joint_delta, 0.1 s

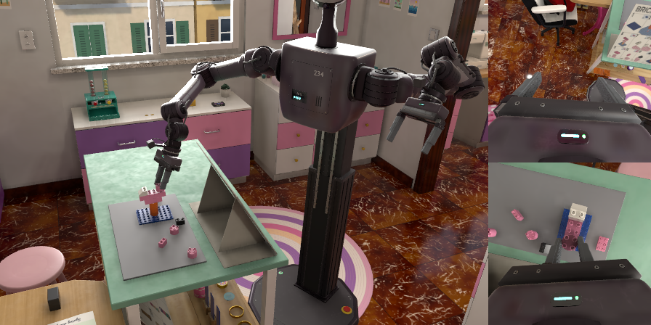R joints 20 70 -37 103 -55 -31 -69, 497 -367 138, 39 -7 -92, -19 -98 -1, 30. L joints 92 144 -44 146 -78 40 -93, 258 416 466, 55 -11 -82, -34 -93 -10, 110. Torso joints 865. Base. Camera 1404 782 961, -69 -57 -45, -64 76 2

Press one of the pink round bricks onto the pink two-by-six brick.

R496501498492509510487489 L499499501500500500502500 B500500500
